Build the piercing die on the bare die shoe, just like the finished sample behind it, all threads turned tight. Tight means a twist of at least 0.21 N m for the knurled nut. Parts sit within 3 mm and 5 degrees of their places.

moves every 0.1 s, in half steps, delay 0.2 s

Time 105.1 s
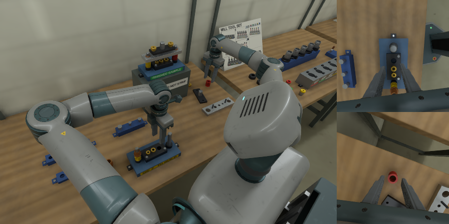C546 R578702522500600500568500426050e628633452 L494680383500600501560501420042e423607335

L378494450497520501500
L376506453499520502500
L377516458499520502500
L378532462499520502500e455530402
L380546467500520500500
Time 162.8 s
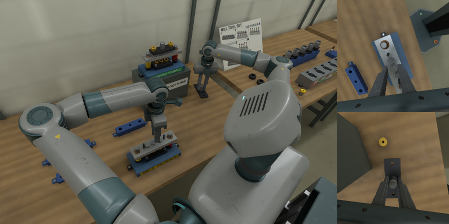C546 R560693489499600500600501506024e636628449 L492677381500600500537501407029e422606333

R460408402500530500500 L388498432500438500500
R457416397500532500500 L386500431500438500500
R454432389498532499500 L388504432497438501500e448506381
R449448383498534499500 L388512432497438501500e456510381
R446470380500536500500e452480515 L391530435497440501500e461522385
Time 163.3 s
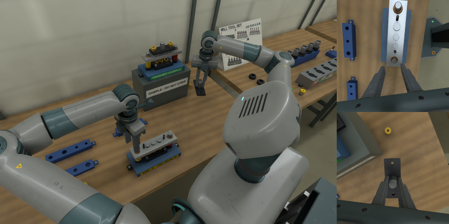C546 R551674469500600500599501484024e633623450 L468676367500600501575500434045e407607307

R443484377500538500500e445482517 L397550437500442500500e468536390
R439494376500538500500e432484519 L402564441500446500500
R437496377498540499500e419486521 L406572442499446502500
R434496378497538501500e409488519 L405576444499448502500
R433496380497538501500e401482517 L407576445499448502500
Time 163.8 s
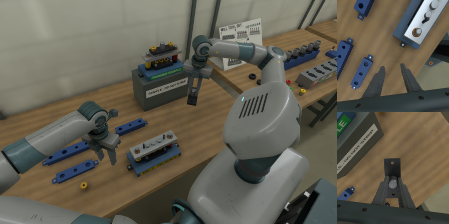C546 R539671443500600501590500457024e621619454 L445687354500600500596499472045e400614282

R431496381499538502500e390478513 L411576444500450500500
R429494380500540500500 L418572449502454501500
R426496382500538500500 L434560458501464503500
R426496384500538500500 L455542472501476503500
R424496387499538502500 L475522485499486502500
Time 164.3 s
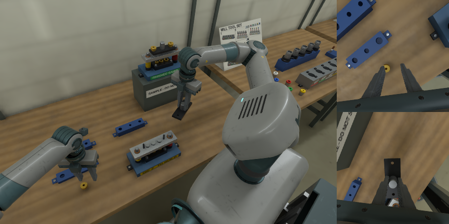C546 R523671418500600501574500433024e597615457 L426704344501600500600499508045e398624264

R424496389499538502500e358478481
R421496391499538502500e361474473
R421496392500538500500e360476465
R424496400499536502500e369478455
R431496411499532502500e387482455
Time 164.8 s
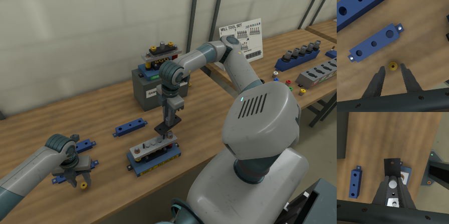C546 R505672395500600501551500414024e566609452 L422707342500600500599500515045e398625262

R449496434499524502500e419484464
R469494455499516502500
R486494478
hold
hold
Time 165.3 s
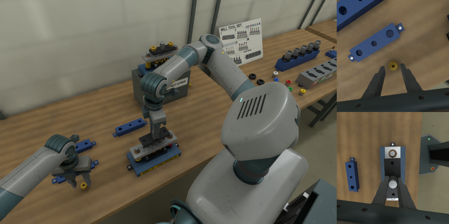C546 R494672381500600501536501407024e549606445 L422707342500600500599500515045e398625262

hold
hold
hold
hold
L504498499
R506496502 L506496502
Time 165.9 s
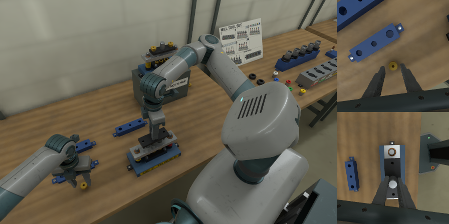C546 R494672381500600501536501407024e548606445 L422707342500600500599500515045e398625262

hold
hold
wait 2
R503502497498502499500
R503510497498504499500
R505518498
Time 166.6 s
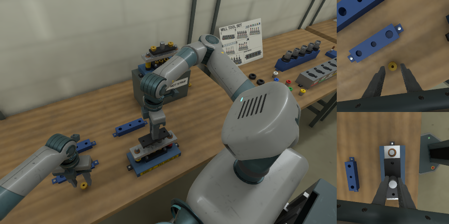C546 R494672381500600500535500406024e549606446 L423706342500600500599500514045e398625262

R504520499
R504518499
R502522501
R502530501 L502500501
R502536501
